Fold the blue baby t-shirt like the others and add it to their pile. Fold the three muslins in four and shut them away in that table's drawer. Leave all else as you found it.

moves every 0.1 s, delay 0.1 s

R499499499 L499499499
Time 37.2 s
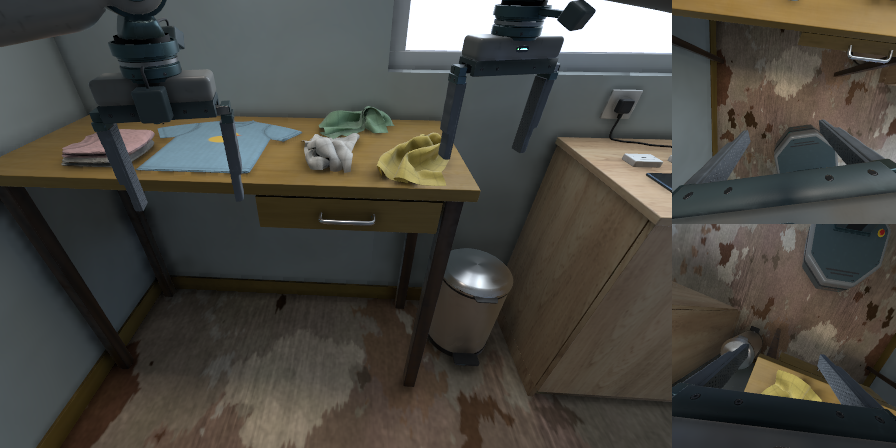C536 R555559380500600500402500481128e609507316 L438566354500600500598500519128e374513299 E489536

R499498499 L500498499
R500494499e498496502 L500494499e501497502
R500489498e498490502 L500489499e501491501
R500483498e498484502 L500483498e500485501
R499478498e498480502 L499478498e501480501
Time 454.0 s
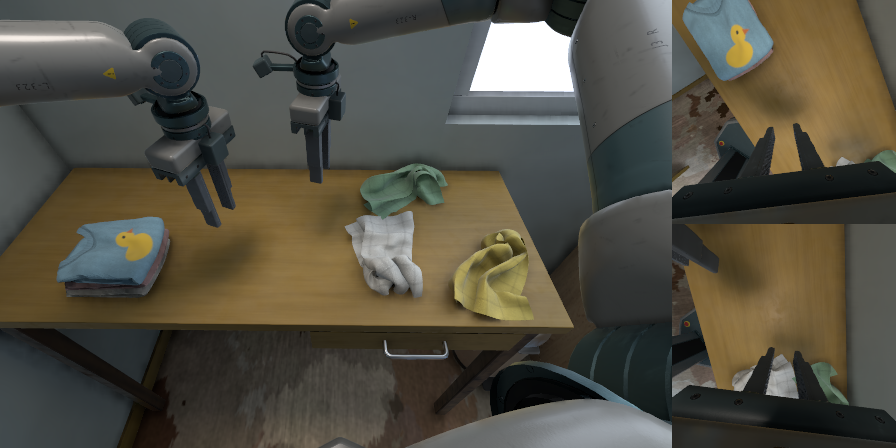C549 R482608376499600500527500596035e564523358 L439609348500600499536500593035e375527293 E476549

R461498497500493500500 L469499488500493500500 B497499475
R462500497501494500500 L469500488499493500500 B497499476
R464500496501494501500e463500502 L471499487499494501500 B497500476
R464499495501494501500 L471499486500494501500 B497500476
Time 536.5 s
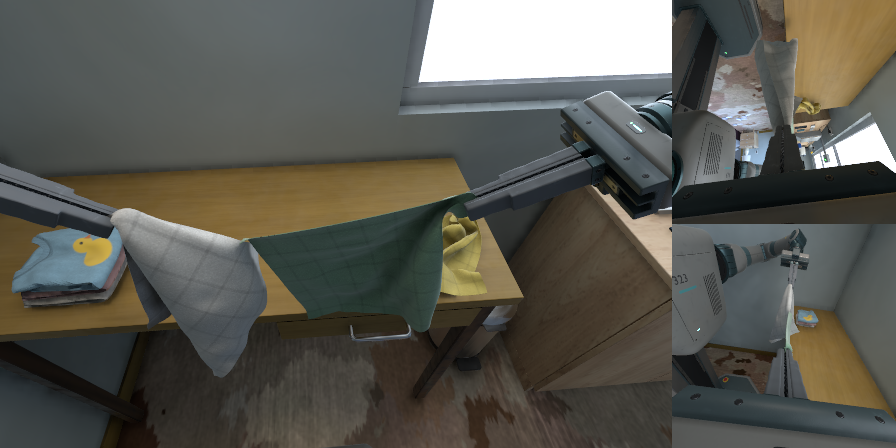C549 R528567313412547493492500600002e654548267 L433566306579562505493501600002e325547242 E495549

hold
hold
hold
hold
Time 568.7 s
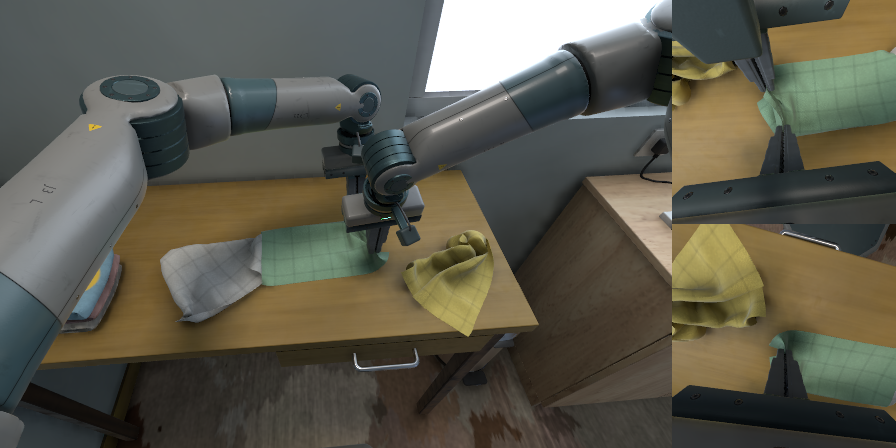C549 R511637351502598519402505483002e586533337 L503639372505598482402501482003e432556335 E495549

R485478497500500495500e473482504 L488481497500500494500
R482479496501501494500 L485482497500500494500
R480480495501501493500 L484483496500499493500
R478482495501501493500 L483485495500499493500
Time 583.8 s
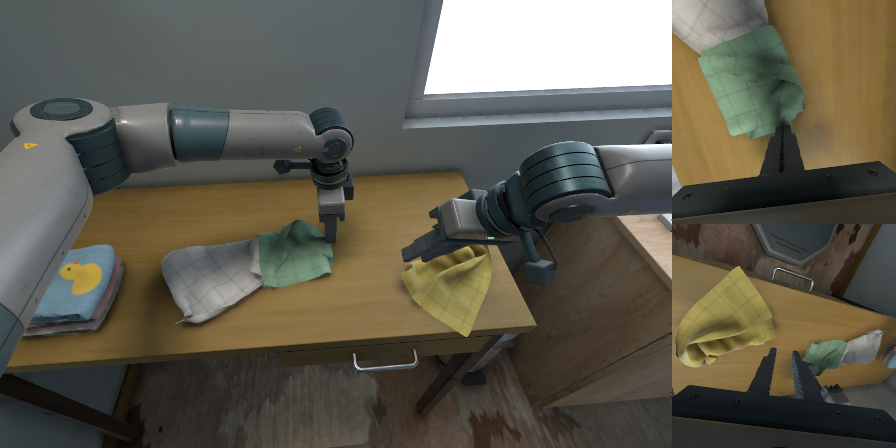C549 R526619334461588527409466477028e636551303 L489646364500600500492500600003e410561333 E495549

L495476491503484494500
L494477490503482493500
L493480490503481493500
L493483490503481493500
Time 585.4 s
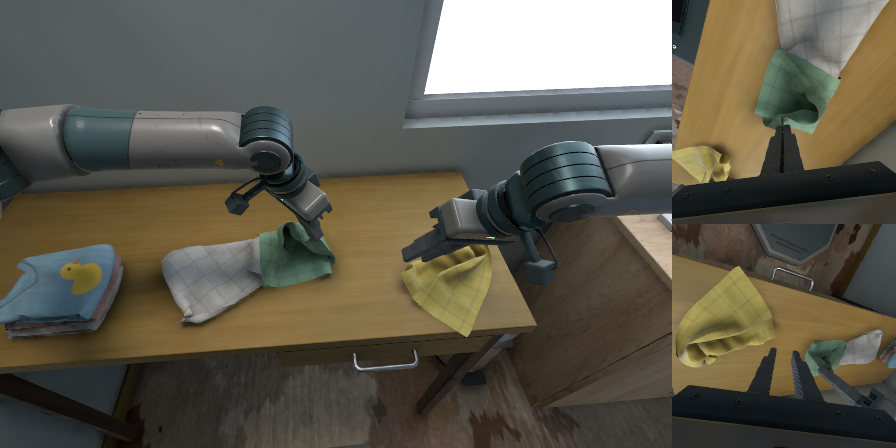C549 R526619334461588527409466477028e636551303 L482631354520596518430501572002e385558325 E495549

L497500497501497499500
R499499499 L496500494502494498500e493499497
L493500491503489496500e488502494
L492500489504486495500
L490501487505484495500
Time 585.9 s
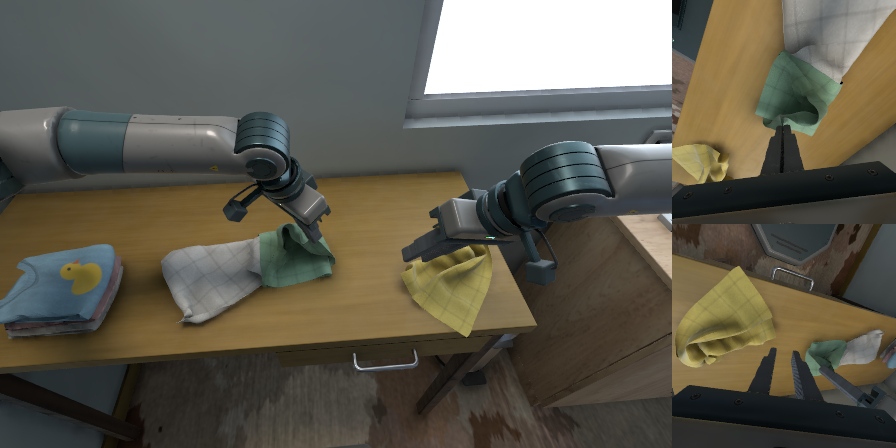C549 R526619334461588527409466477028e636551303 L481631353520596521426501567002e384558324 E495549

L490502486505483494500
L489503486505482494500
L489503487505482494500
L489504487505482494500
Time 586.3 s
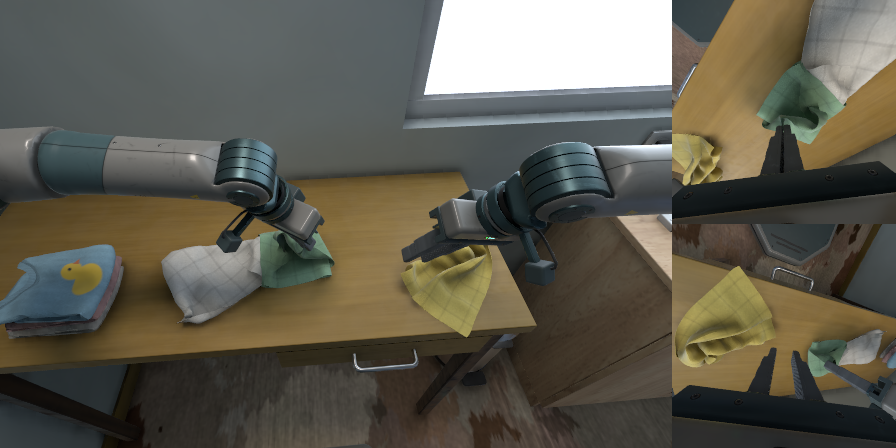C549 R526620334460588527409466477028e636552303 L477632349522593530414503551002e378562321 E495549

L489505487506482494500
L489509486506483493500
L489511486507484493500e492525490
L488514487507484493500
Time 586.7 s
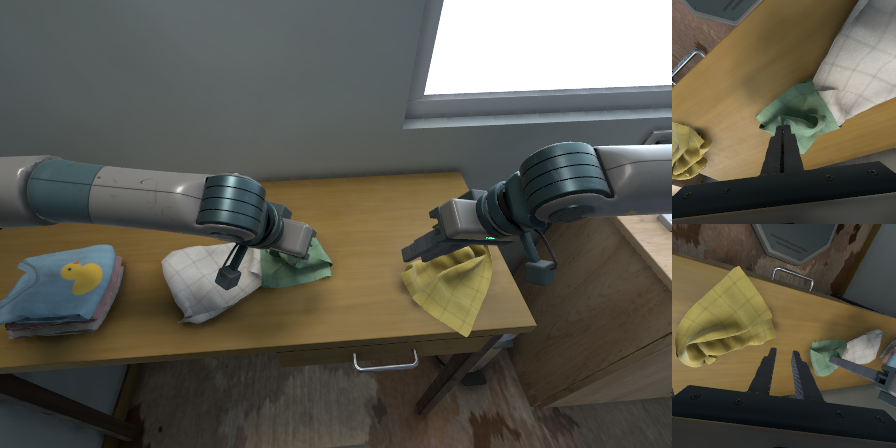C549 R526620334460588527409466477028e636552303 L474634345521589541406507533002e375570318 E495549

L489515487507485493500
L490514488506487494500
L492511491505490495500
L495507494504493497500
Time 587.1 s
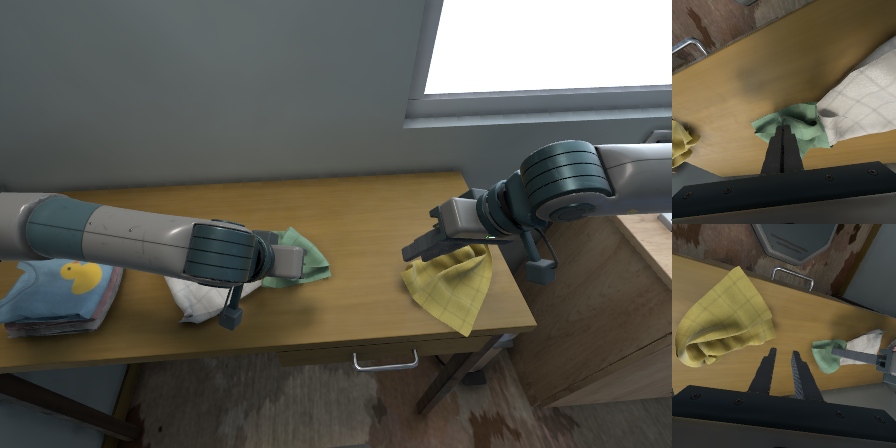C549 R526619334461588527409466477028e636551303 L470639341520584551402513516002e373579314 E495549

hold
hold
hold
hold
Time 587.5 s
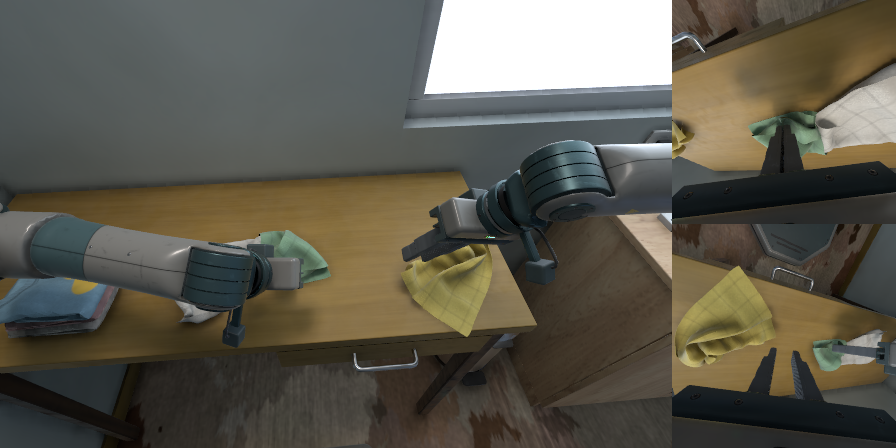C549 R526619334461588527409466477028e636551303 L469641339519581555402516511002e372584313 E495549

hold
L501497501499503501500
L503494503499507503500
L505491506499511505500
L506489507499514507500e501475509
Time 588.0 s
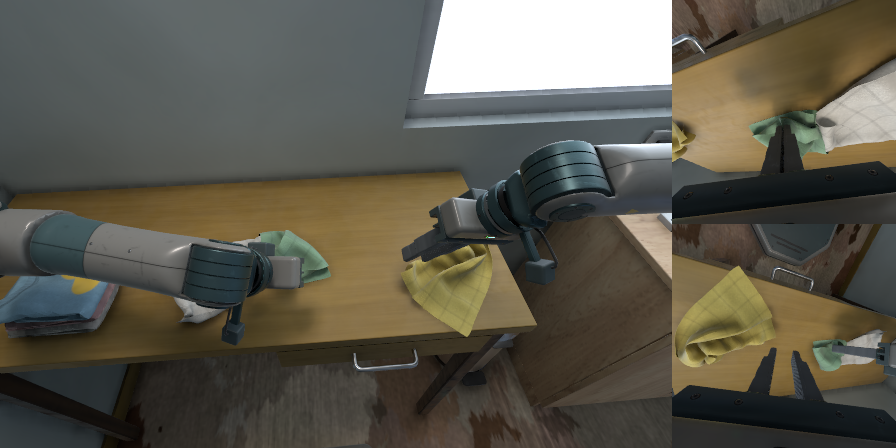C549 R526619334461588527409466477028e636551303 L470640340520582554402514514002e372582313 E495549

L507488508499517508500e502470510
L507488509499519508500e501467509
L507489509498520508500e501470507
L507491509499521509500e502472507
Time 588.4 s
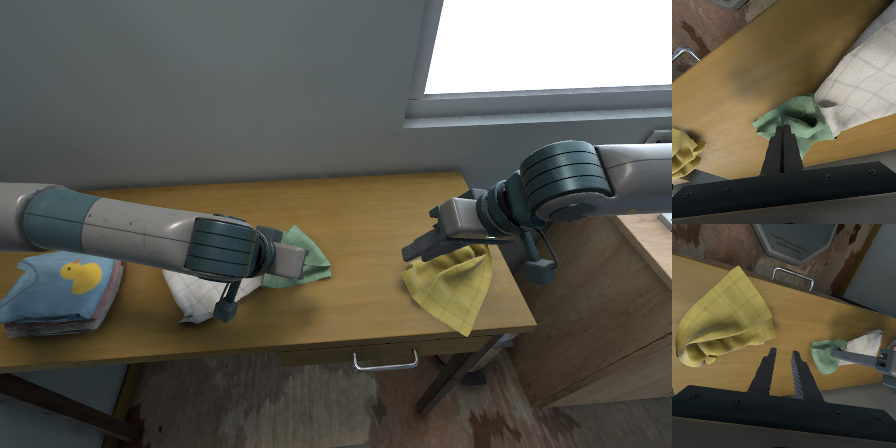C549 R526619334461588527409466477028e636551303 L472637343522584549405506532002e373573316 E495549

L506493508500521509500
L505495508503520509500
L504496507505520508500
L503496507506520507500
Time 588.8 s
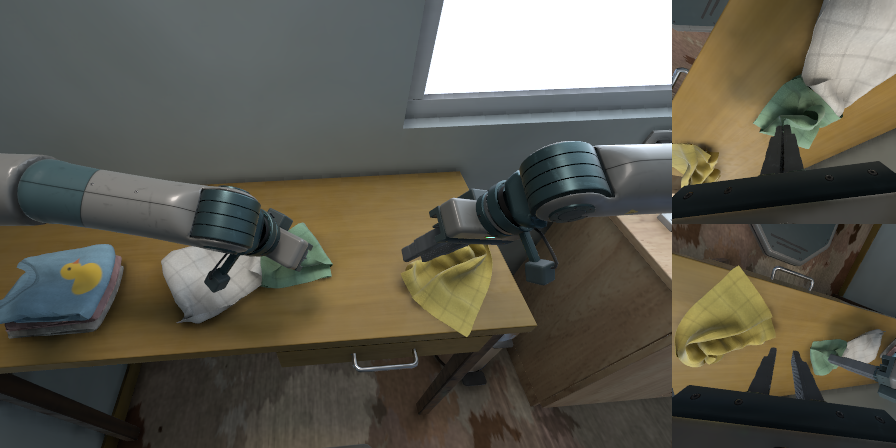C549 R526619334461588527409466477028e636551303 L474635346524587544416496554002e374564318 E495549

L503496507506520507500
L503497507506520507500e502484502
L503497507506520508500
L502497506507520508500
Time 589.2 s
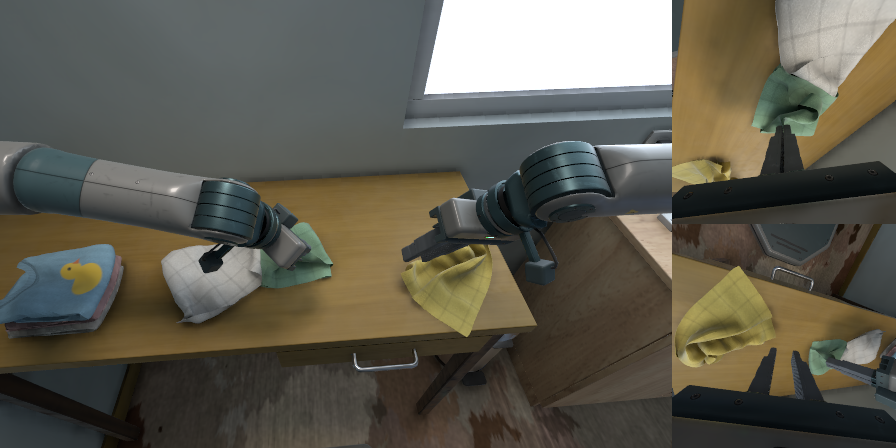C549 R526619334461588527409466477028e636551303 L476634349527586543432485572002e374560319 E495549

L502498505506519507500
L501499504506518506500
L500499504505515505500
L499499503504511504500
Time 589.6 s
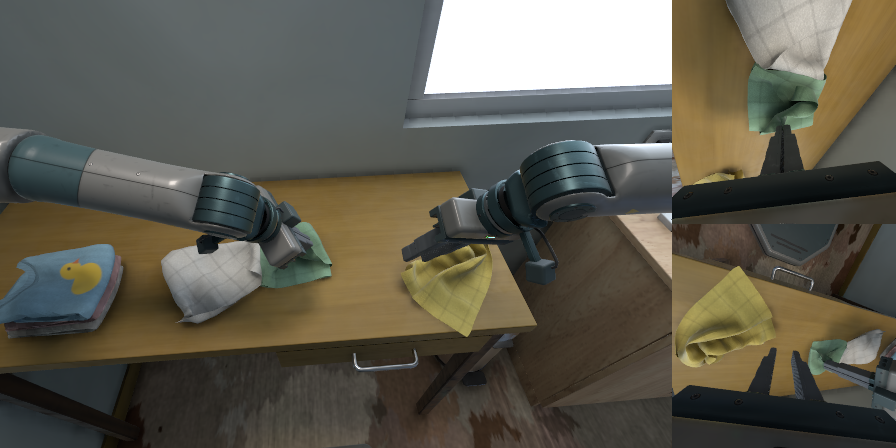C549 R526619334461588527409466477028e636551303 L477633351529585543451474584002e375555319 E495549

L500498501502507503500
hold
L500499499
hold
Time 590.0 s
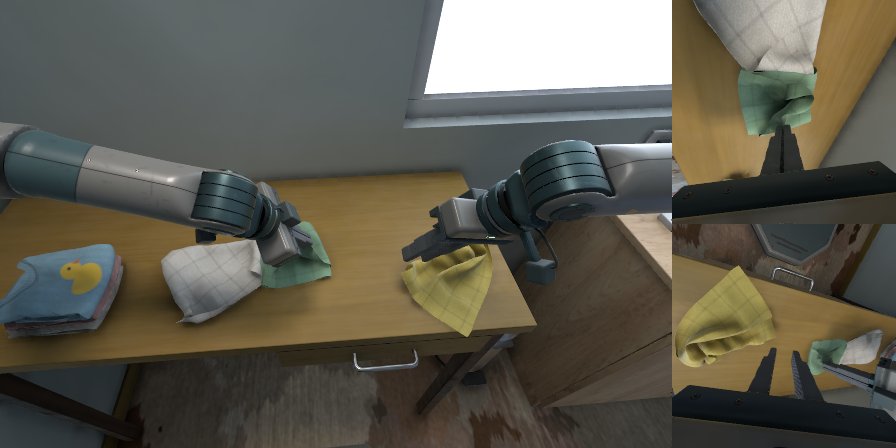C549 R526619334461588527409466477028e636551303 L477633352530585543462469587002e374553319 E495549

hold
hold
L498500497505503500500
L496502496509507500500e489509493
L494504495514511499500e483514488
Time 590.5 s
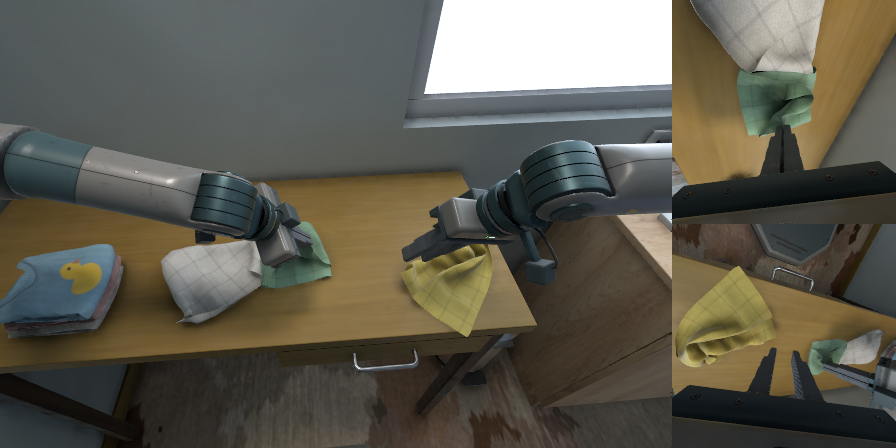C549 R526619334461588527409466477028e636551303 L476633352531584545464467587002e374554319 E495549

L492505495516513499500
L492505495517513499500
L492505494518514499500
L494504494517513499500
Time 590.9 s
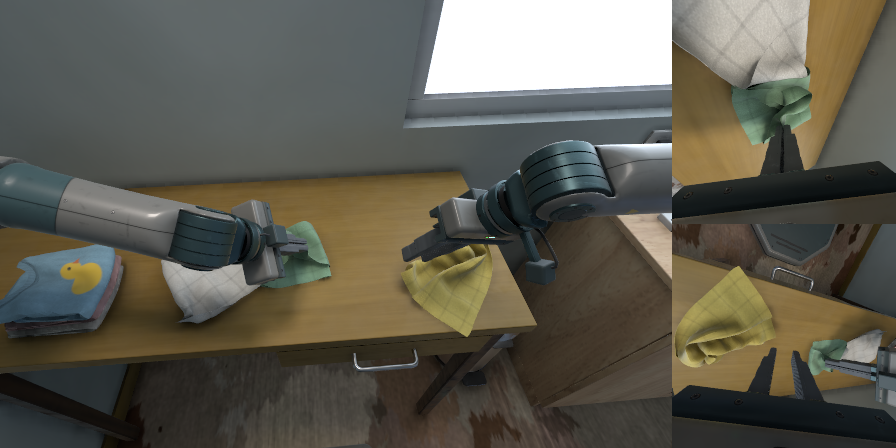C549 R526619334461588527409466477028e636551303 L474635351539575554476452584002e368559315 E495549

L494504494514511499500e476536473
L496502496509507499500e482533477
hold
hold
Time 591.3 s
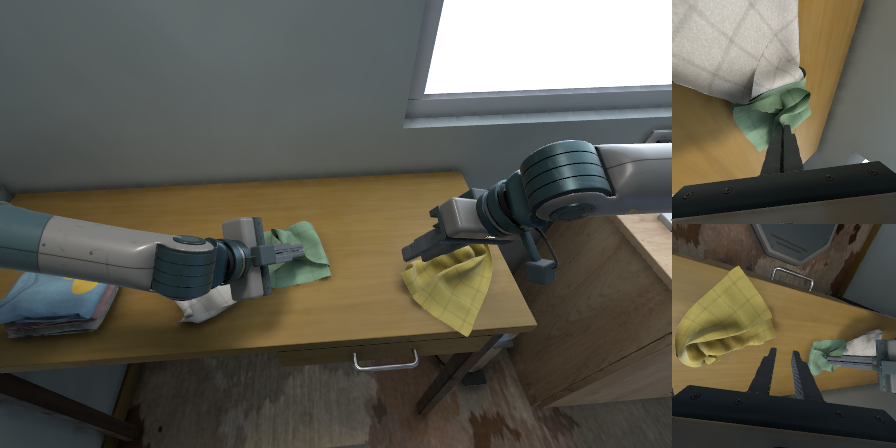C549 R526619334461588527409466477028e636551303 L473636349546566560485440578002e360570307 E495549

hold
hold
hold
L499499499500500500510
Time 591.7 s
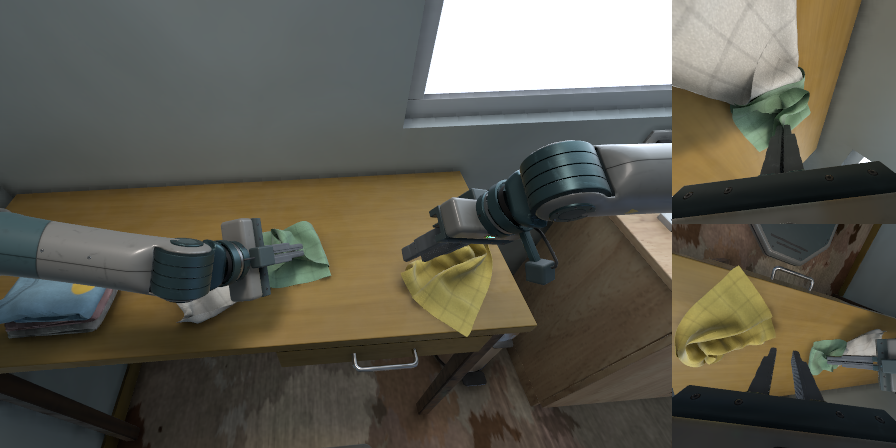C549 R526619334461588527409466477028e636551303 L472636349547565560485439578002e359572305 E495549

L498499499500500500516
L497499498
L497499498500500500506
L497499497
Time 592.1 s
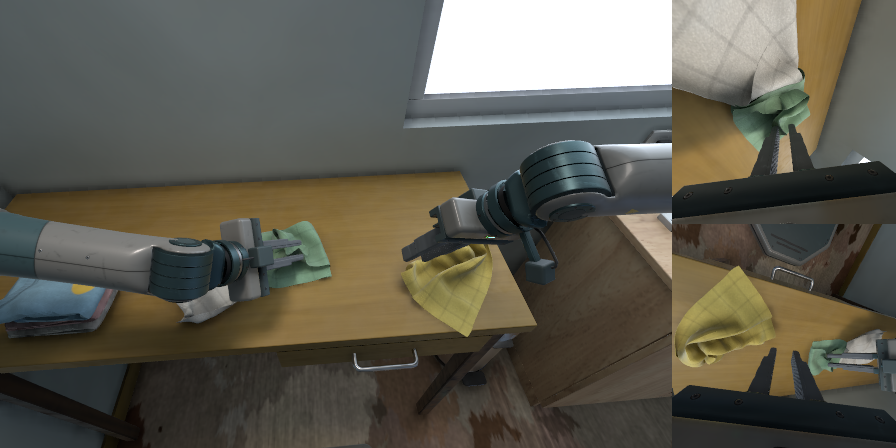C549 R526619334461588527409466477028e636551303 L472636349546565560485439578024e359572305 E495549

L496499496
L490494488
L484489480500500501500
L482482478496500503500
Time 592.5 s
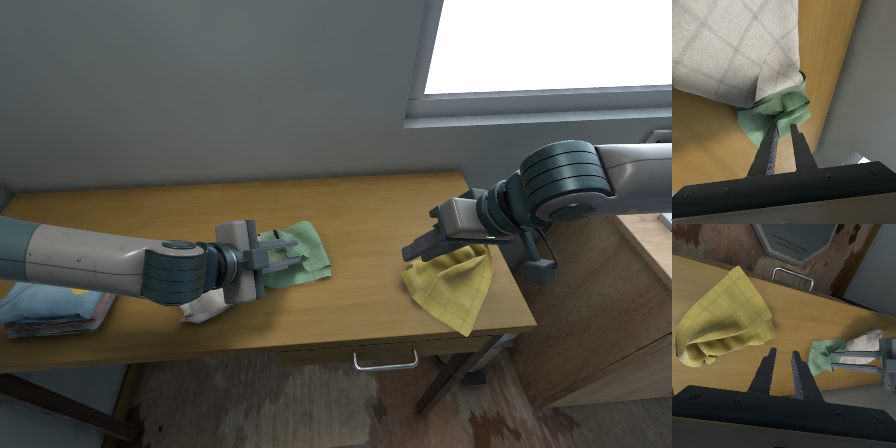C549 R526619334461588527409466477028e636551303 L470636347546565560485439578024e357572303 E495549

L483478482491501506500
L486476488487501509500
L489475491484501511500
L492475493483501512500
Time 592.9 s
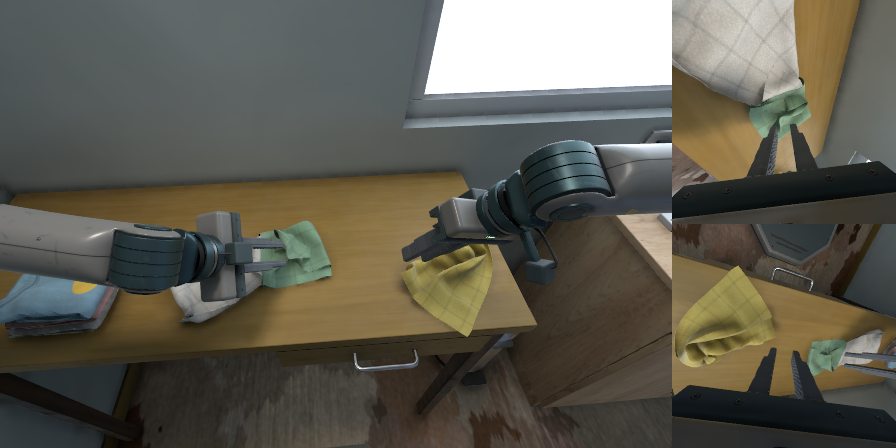C549 R526619334461588527409466477028e636551303 L464629342542574552490447584024e353562302 E495549

L494475495483500512500
L496477496485500511500
L497480497487500509500
L499487498
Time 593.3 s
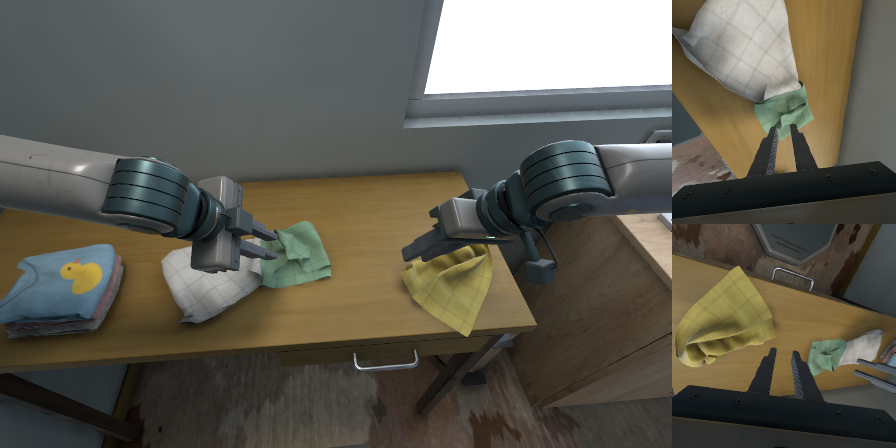C549 R526619334461588527409466477028e636551303 L462621340531587537496462592024e358543307 E495549

hold
hold
L499498499
hold
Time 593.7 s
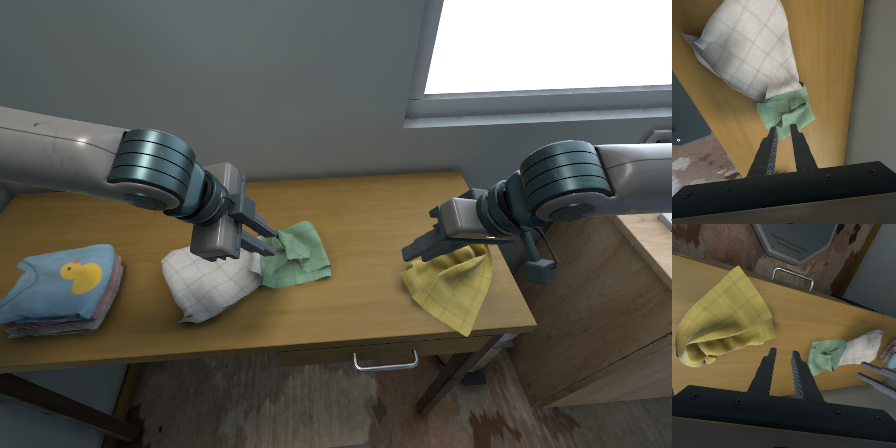C549 R526619334461588527409466477028e636551303 L462619340528590532497467594024e361537308 E495549

hold
L502500505497497501497
L504500511494493502492
L508501519491489503500e526490519
L510502524489485503495e532490522
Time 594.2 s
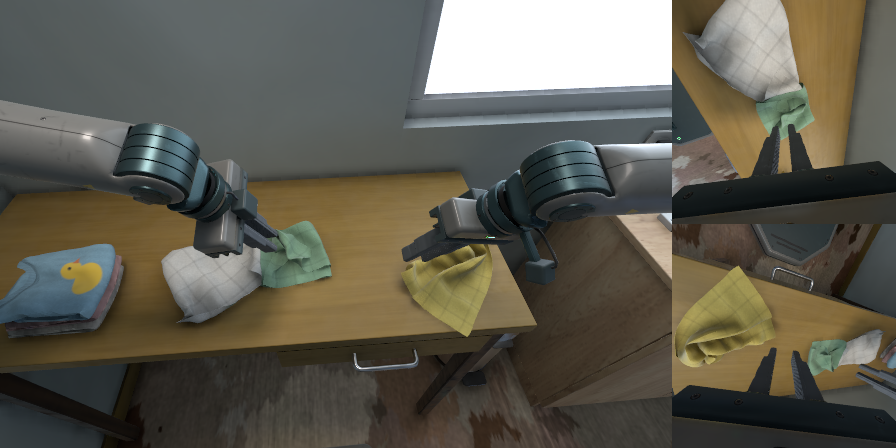C549 R526619334461588527409466477028e636551303 L463619342527591531495470595016e363536310 E495549

L511503527487483504500
L511504527487482504500
L511505525487481504500
L511507523488481504496
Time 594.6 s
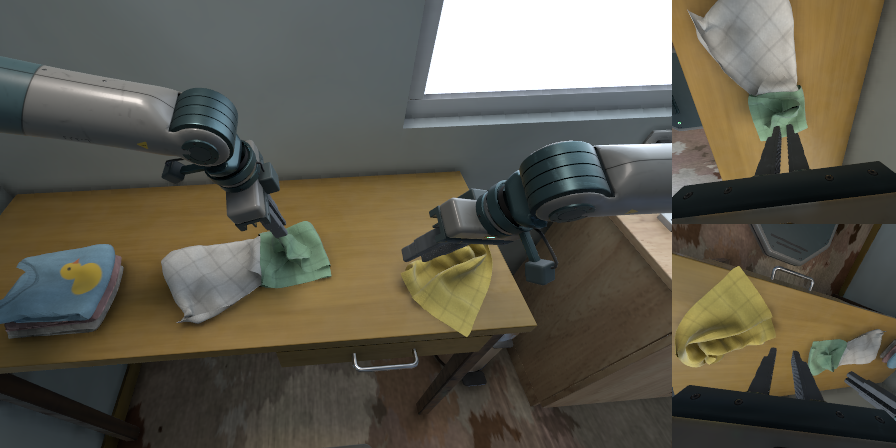C549 R526619334461588527409466478028e636551303 L466620351518596521478483596011e374533317 E495549

L511511522489481505500
L510515521490480505495
L509519519491480506500
L509522518491481506500
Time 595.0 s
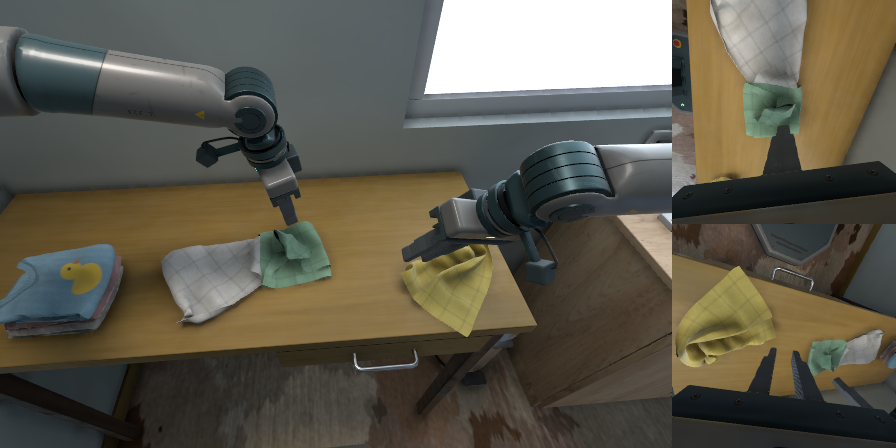C549 R526619334461588527409466478028e636551303 L470624359509599510457495590000e387534324 E495549

L508521514492483505500
L506518511494487504500
L503513507497492502500
L502510504
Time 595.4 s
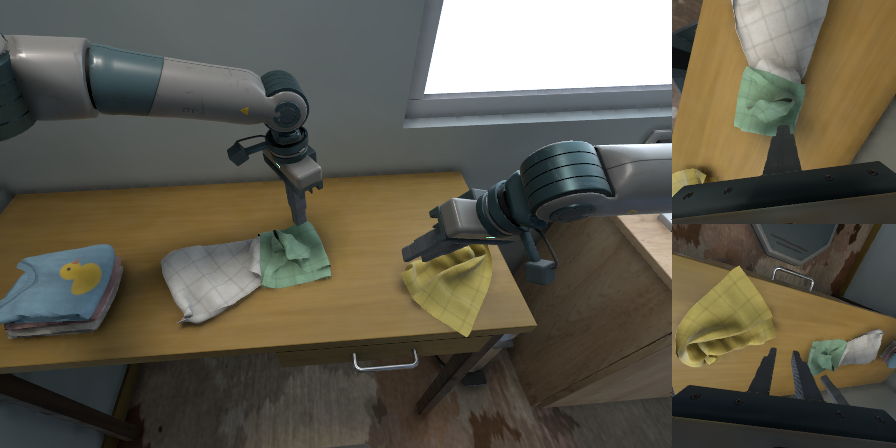C549 R526619334461588527409466478028e636551303 L473631364501600500439501579000e398539329 E495549

L501509503
L502510502e508505503
L503510503
L503510503
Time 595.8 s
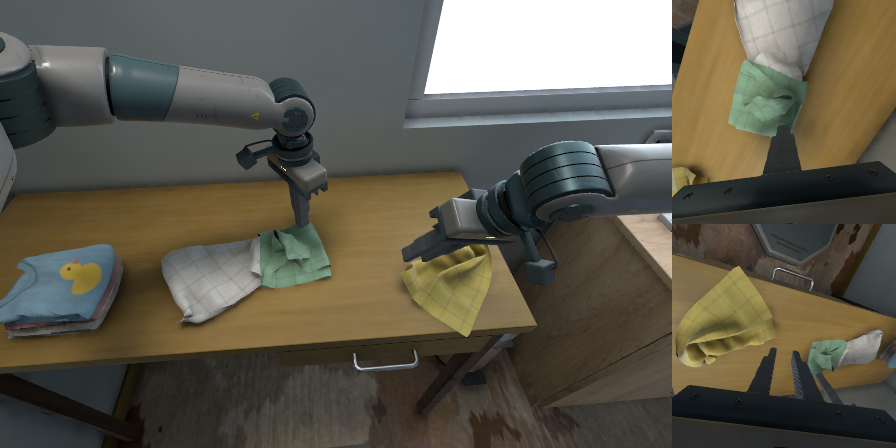C549 R526619334461588527409466477028e636551303 L474635366500600499437501577000e400542331 E495549

L504510503
L504510504
L504509504
L504509504
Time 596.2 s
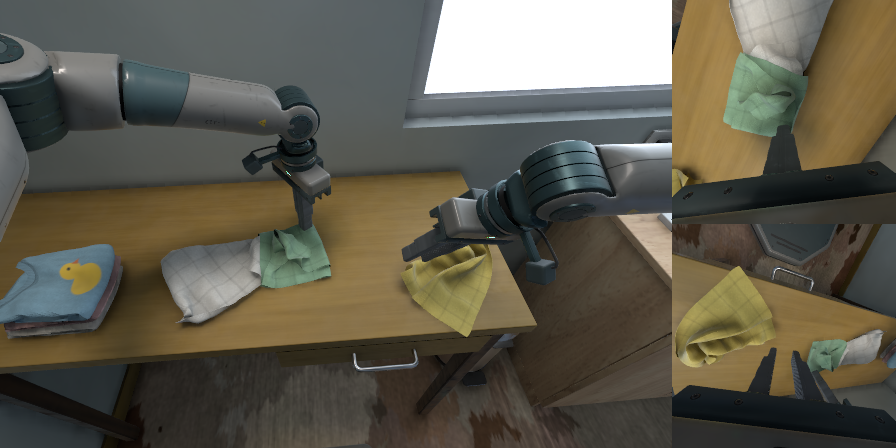C549 R526619334461588527409466477028e636551303 L475639367500600499437501578000e403543331 E495549

L505509504
L506509504
L505507504
L505503503500500500510
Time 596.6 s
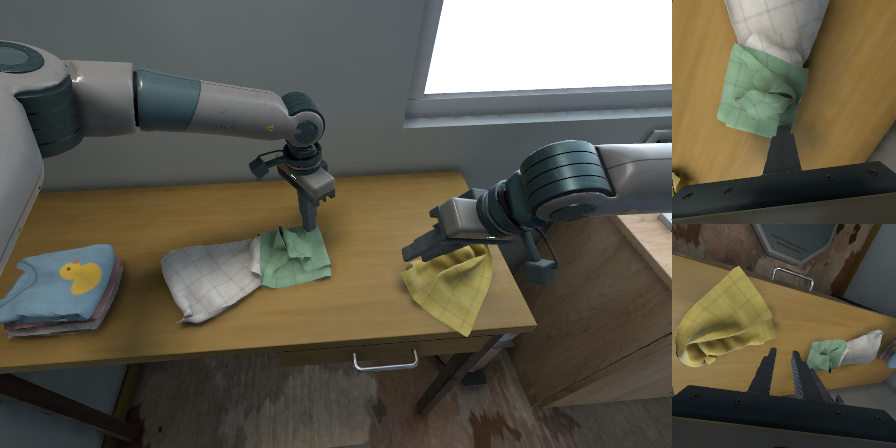C549 R526619334461588527409466477028e636551303 L477642369500600499437501578000e405546332 E495549

L504492501500499500506
L504482499500500500508
L505475497
L506475495501502500506
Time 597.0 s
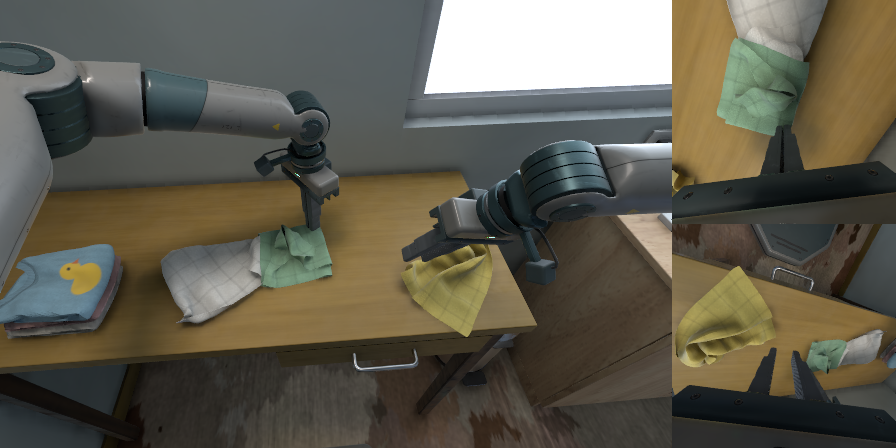C549 R526619334461588527409466477028e636551303 L479641370500600499437501577004e407546333 E495549

L508480490500506500500
L508485485500509500503
L508490482500510500500
L507494481500509500500
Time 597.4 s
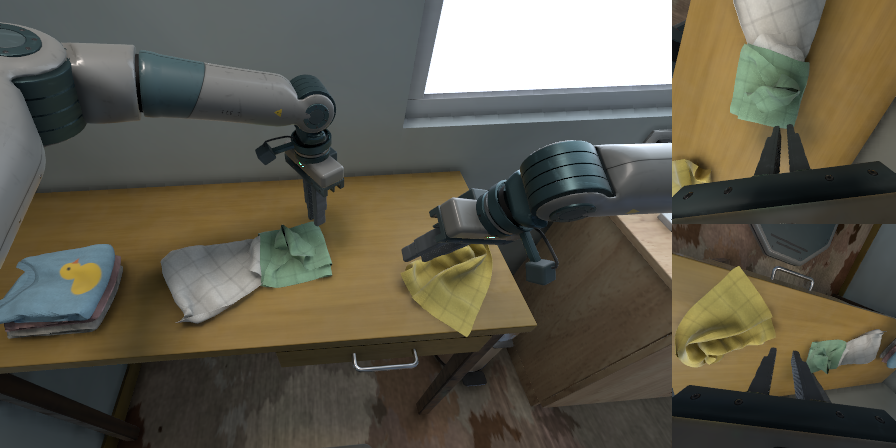C549 R526619334461588527409466477028e636551303 L482634367500600499441501581012e408541332 E495549

L505497486
hold
hold
hold
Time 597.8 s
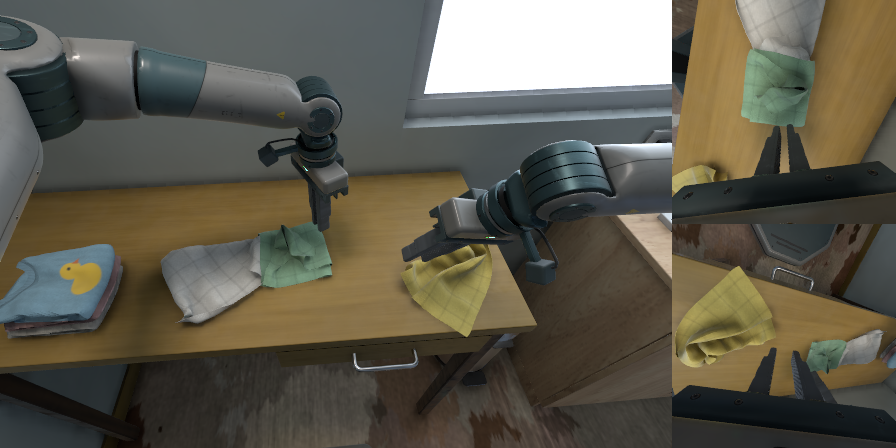C549 R526619334461588527409466477028e636551303 L484633363500600499448500585012e408540332 E495549

L500503495500501499500
L501507492500502499500
L501512490500502500500
L501515490500502500500
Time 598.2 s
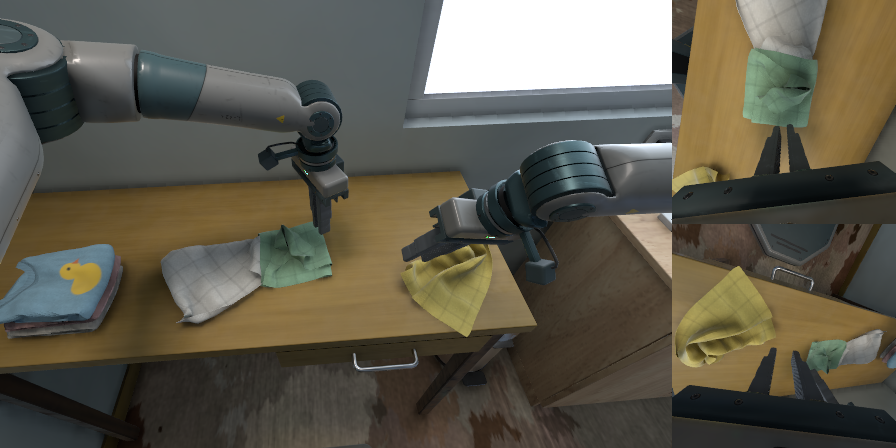C549 R526619334461588527409466477028e636551303 L484634361501600499449501586012e408541332 E495549

L501517491500502500500
L500517493500502500500
L498517495
L496515496
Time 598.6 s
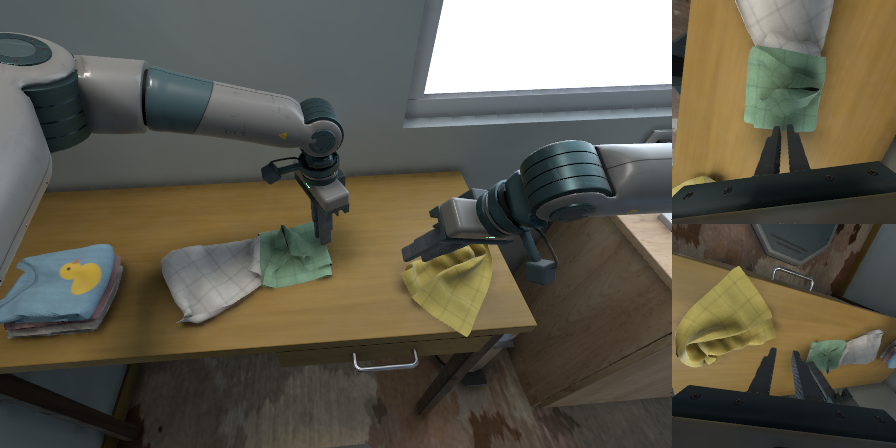C549 R526619334461588527409466477028e636551303 L485640359500600499451501587012e408544333 E495549

L494510495
L492504495
L489500494
L487499492e489496497
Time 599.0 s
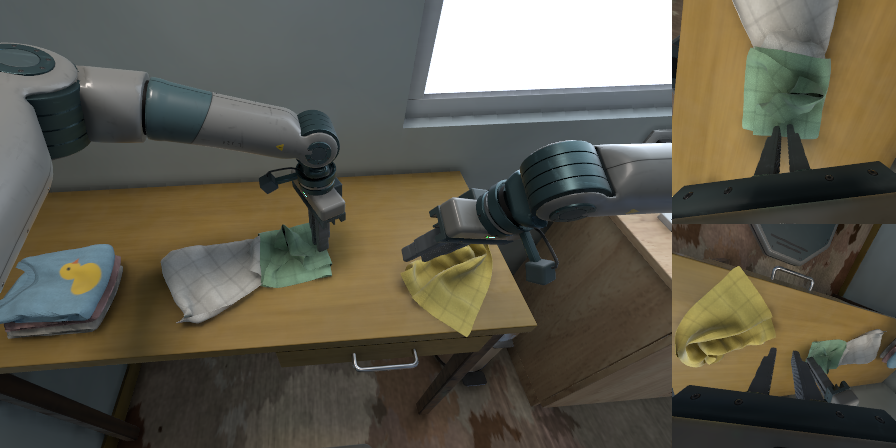C549 R526619334461588527409466477028e636551303 L483644358500600499451501587012e407547333 E495549

L484499491
L483499490
L481499490
L482499489
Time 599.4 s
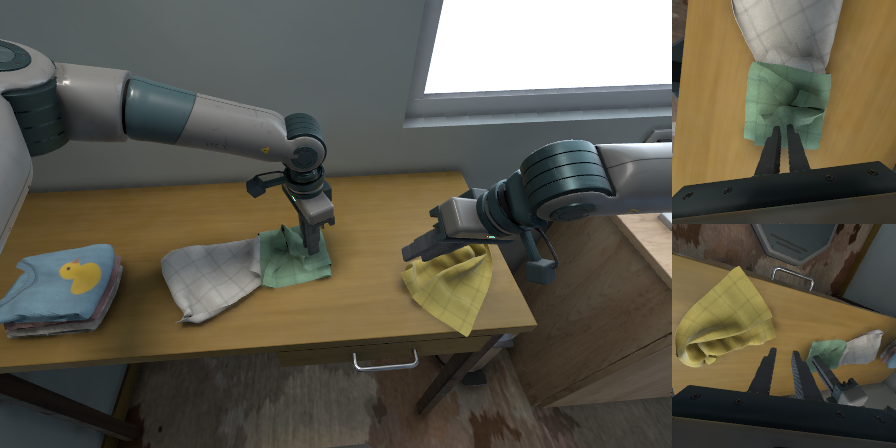C549 R526619334461588527409466477028e636551303 L478643355500600499451501587012e402545331 E495549

L481499489
L482499489
L481499489
L482499489
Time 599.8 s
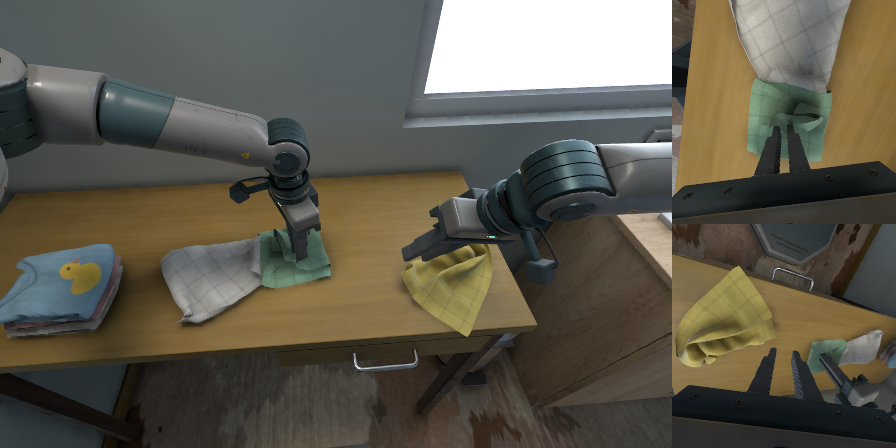C549 R526619334460588527409466477028e636551303 L472643352500600499451501587012e396544329 E495549

L481499489
L481498489
L481498489
L482498490
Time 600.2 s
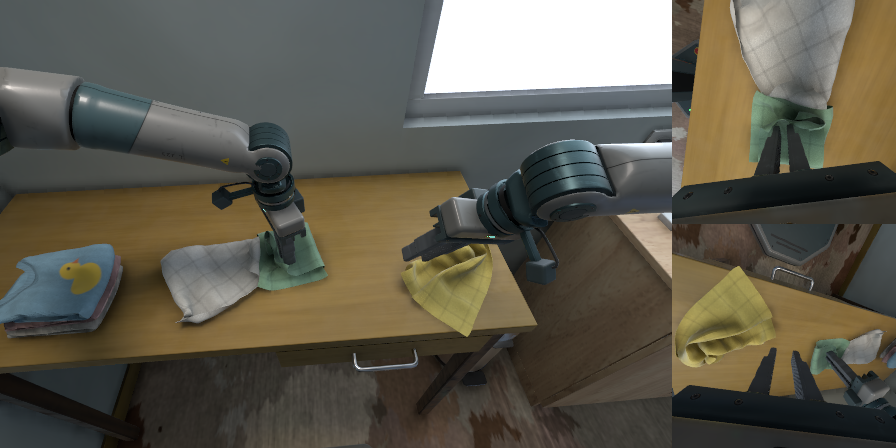C549 R526619334460588527409466477028e636551303 L465643348500600499451501587012e390544327 E495549

L482498490
L484497491
L486497492
L488496493
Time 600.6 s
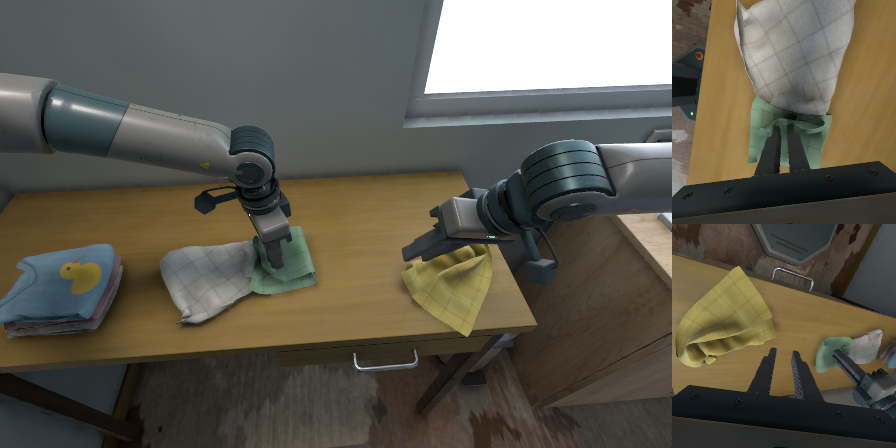C549 R526619334461588527409466477028e636551303 L460642345500600499451501587012e384543324 E495549

L486490492e488491493
L483482490
L482475490502501498500
L483471492503503497504
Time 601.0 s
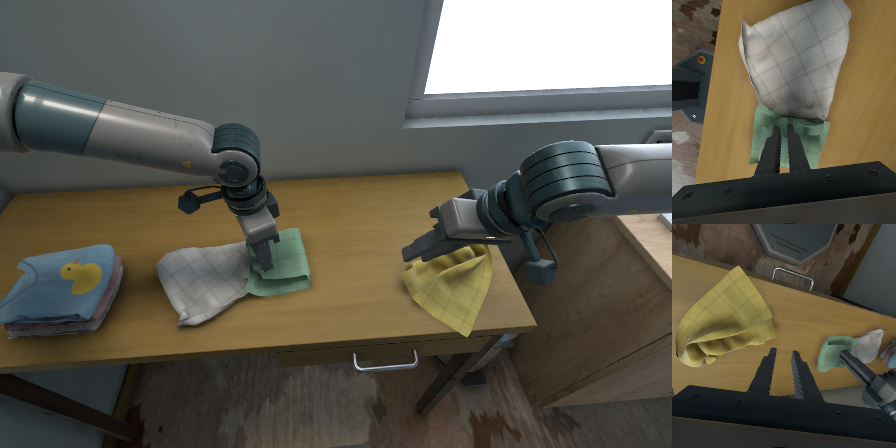C549 R526619334460588527409466477028e636551303 L455639343500600499451501587012e380541322 E495549

L486470494505506494500
L489471497507508492500
L491474498509509491500
L494476499509509490504
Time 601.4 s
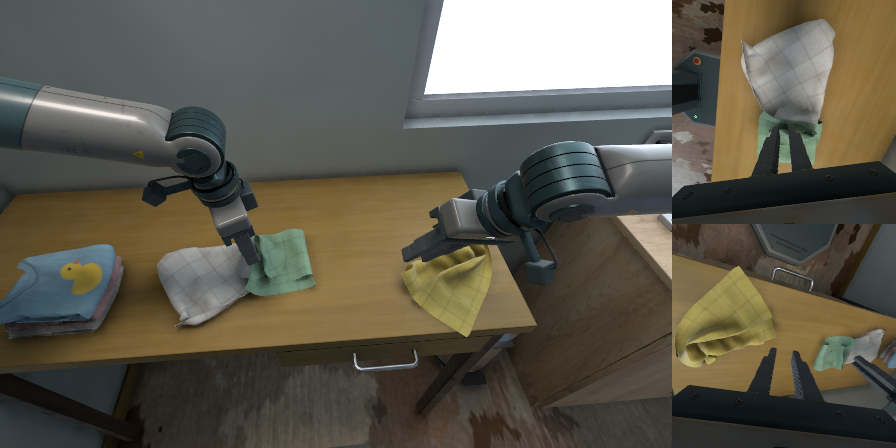C549 R526619334460588527409466477028e636551303 L450629341508600506457498590016e369536315 E495549

L495480499508508491500
L497485499507506493500
L499491499504504495500
L500496499502502498500e494499495
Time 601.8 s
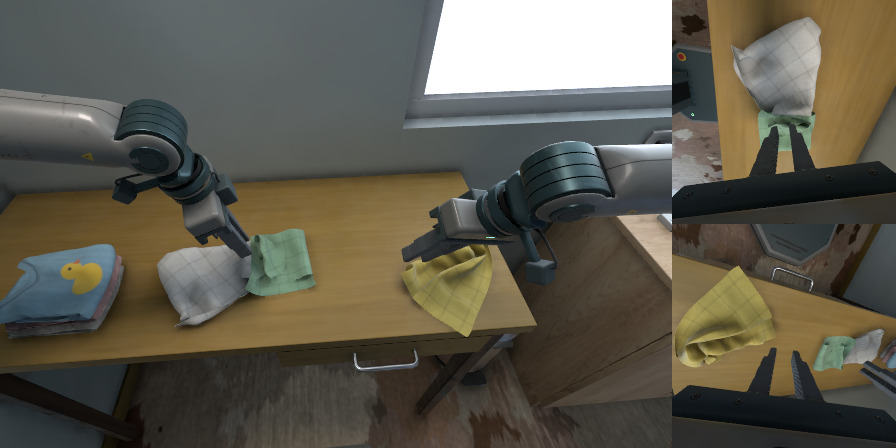C549 R526619334461588527409466477028e636552303 L449623341518597514465493593020e360535306 E495549

Le499498499
hold
hold
hold
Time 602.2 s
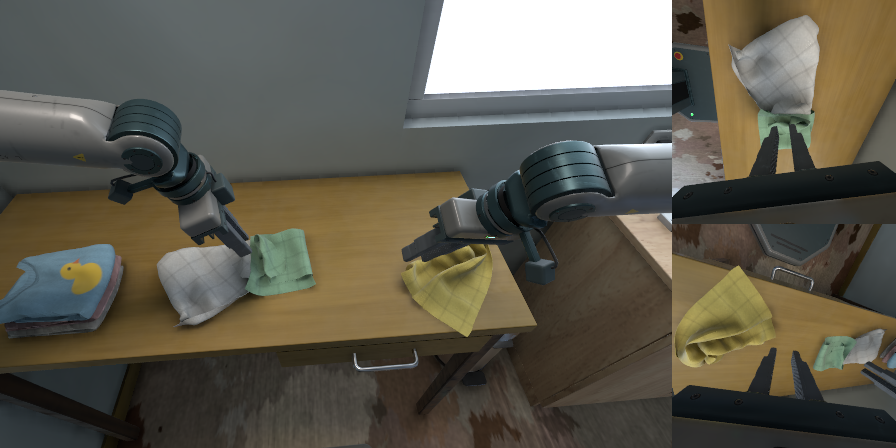C549 R526619334461588527409466477028e636551303 L449623341520597515466493594020e358535305 E495549

L499500498499497498500
L499501498497494496500
L498502497495491493500
L498503496494488491503
L497504495493485489500
